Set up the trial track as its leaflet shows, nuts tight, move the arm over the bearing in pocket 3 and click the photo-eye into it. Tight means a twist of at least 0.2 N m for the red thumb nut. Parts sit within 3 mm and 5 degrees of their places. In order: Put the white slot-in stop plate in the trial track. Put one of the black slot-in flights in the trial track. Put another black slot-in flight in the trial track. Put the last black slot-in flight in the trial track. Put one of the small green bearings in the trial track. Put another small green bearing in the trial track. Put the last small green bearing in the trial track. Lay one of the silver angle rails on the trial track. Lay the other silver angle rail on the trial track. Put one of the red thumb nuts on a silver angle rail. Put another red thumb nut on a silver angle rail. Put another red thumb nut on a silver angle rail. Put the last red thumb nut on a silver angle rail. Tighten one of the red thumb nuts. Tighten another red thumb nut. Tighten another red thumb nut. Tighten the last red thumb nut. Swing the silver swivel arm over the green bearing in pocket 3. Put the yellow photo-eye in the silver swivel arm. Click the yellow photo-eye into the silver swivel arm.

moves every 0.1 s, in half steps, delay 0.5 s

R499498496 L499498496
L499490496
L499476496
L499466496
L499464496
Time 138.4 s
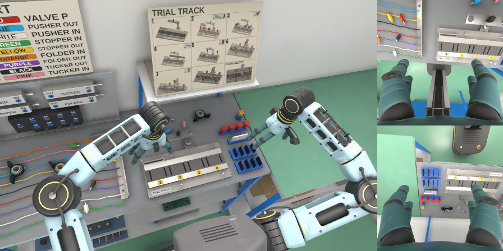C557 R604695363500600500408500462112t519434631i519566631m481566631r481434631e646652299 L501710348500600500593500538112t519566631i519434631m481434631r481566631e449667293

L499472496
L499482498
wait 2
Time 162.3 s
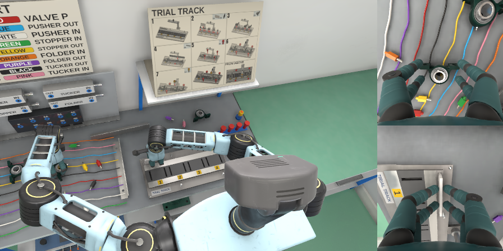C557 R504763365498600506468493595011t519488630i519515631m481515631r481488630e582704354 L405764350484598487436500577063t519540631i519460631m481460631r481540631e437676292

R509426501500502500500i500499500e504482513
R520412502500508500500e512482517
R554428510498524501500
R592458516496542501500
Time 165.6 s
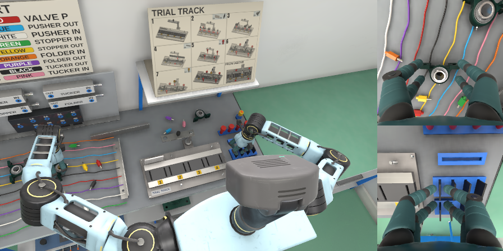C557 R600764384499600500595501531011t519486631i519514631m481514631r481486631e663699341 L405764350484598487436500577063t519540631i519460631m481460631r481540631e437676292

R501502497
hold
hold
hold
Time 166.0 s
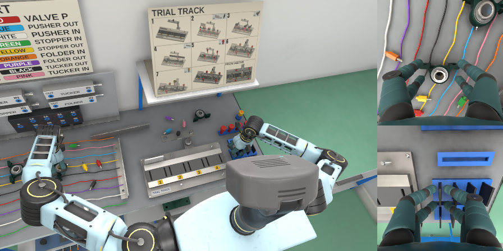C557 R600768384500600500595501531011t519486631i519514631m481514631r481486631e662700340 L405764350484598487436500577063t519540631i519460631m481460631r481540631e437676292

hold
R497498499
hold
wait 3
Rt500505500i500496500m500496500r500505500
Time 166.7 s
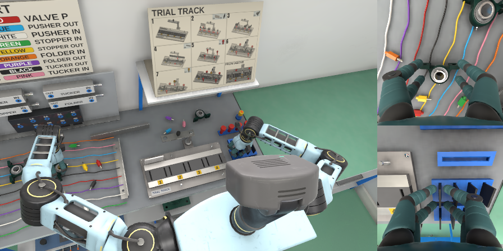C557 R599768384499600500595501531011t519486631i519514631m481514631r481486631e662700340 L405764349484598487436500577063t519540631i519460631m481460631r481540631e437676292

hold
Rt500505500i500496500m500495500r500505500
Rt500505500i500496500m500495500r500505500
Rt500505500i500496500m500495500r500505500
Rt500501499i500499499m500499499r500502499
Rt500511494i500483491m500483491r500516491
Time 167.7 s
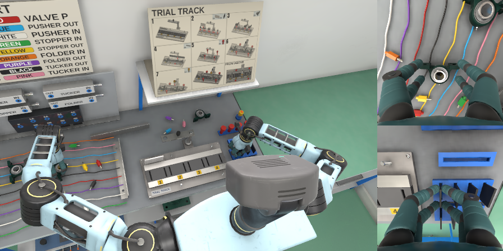C557 R599768384499600500595501531001t519493632i519510632m481509632r481492632e662700341 L405764349484598487436500577063t519540631i519460631m481460631r481540631e437676292

R501480497t500524484i500463471
R487468494
R461462484
R428468473
R399480464
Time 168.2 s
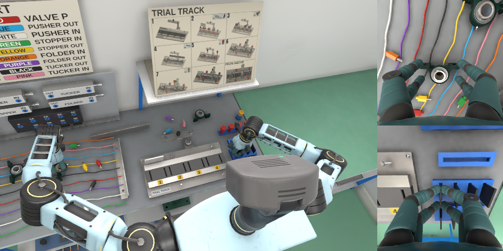C557 R599768384499600500595501531000t519495630i519508630m481507630r481494630e662700340 L405764350484598487436500577063t519540631i519460631m481460631r481540631e437676292

R380490458
R373496454
R370498453
R370500453
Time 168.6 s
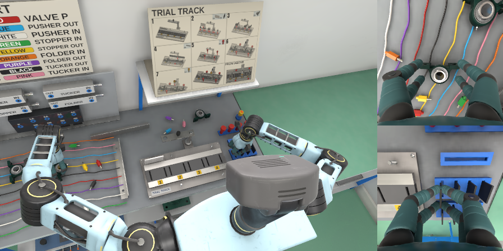C557 R594762382499600500595501531000t519495630i519508630m481507630r481494630e660701342 L405764349484598487436500577063t519540631i519460631m481460631r481540631e437676292

R370498453
R370498453
R370498453e382520525
R370498453e380512521
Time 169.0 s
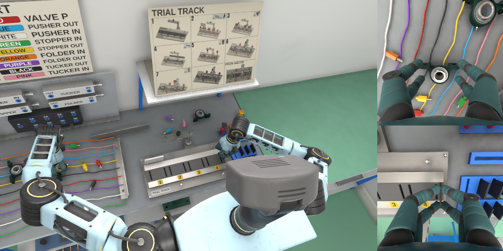C557 R575762375500600500595500531000t519495630i519508630m481507630r481494630e646710348 L405764350484598487436500577063t519540631i519460631m481460631r481540631e437676292

R370498453e379504517
R372500452e379490517
R372500452e377484509
R372500452e375484497
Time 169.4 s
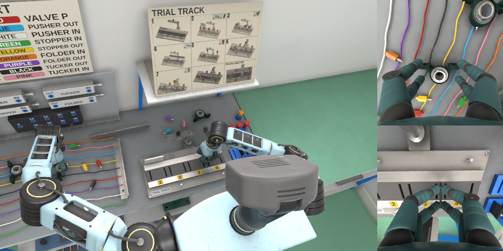C557 R554762368500600499595500531000t519495630i519508630m481507630r481494630e628716352 L405764350484598487436500577063t519540631i519460631m481460631r481540631e437676292

R373498454
R375498453
R387498458
R403498463
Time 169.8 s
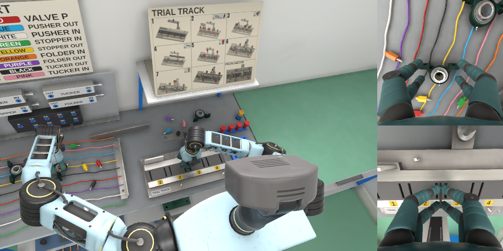C557 R535762361501600499595500531000t519495630i519508630m481507630r481494630e608716354 L405764349484598487436500577063t519540631i519460631m481460631r481540631e437676292

R432498474503500501500
R463498485
hold
hold
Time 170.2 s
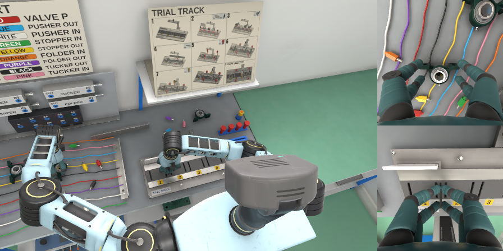C557 R514762354501600499595499531000t519495630i519508630m481507630r481494630e588713351 L405764349484598487436500577063t519540631i519460631m481460631r481540631e437676292

hold
hold
R494502496
R487504494500498500500
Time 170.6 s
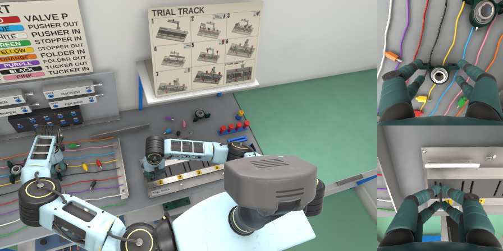C557 R503762350501600500595499531000t519495630i519508630m481507630r481494630e580710348 L405764349484598487436500577063t519540631i519460631m481460631r481540631e437676292

R488506496
R494508496
R499510498t500523485m500463471
R504514499
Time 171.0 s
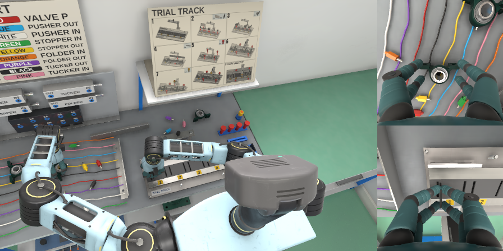C557 R503762350500600500595500531000t519495630i519508630m481507630r481494630e580710348 L405764350484598487436500577063t519540631i519460631m481460631r481540631e437676292

R504514499
R504516499
R502516499
R500512500
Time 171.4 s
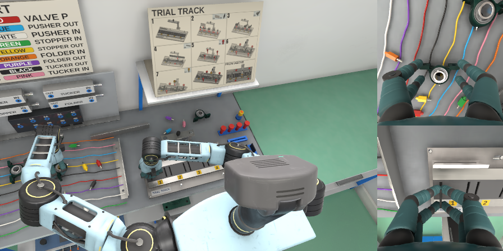C557 R501763349501600500595499532000t519495630i519508630m481507630r481494630e578710347 L405764349484598487436500577063t519540631i519460631m481460631r481540631e437676292

hold
hold
hold
hold
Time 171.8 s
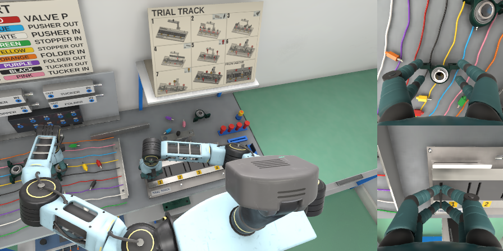C557 R501766349501600500595499532000t519495630i519508630m481507630r481494630e578710346 L405764349484598487436500577063t519540631i519460631m481460631r481540631e437676292

R500500500500500500500t500512494i500479488m500479488r500520489
Rt500499500i500499500m500499500r500499500
Rt500498500i500502500m500502500r500498500
R502500499t500496500i500504500m500504500r500496500
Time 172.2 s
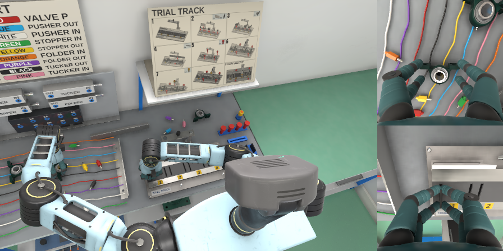C557 R501766349501600500595499532000t519495630i519508630m481507630r481494630e578710346 L405764349484598487436500577063t519540631i519460631m481460631r481540631e437676292

hold
hold
Rt500498500r500498500
Rt500497500m500501500r500497500
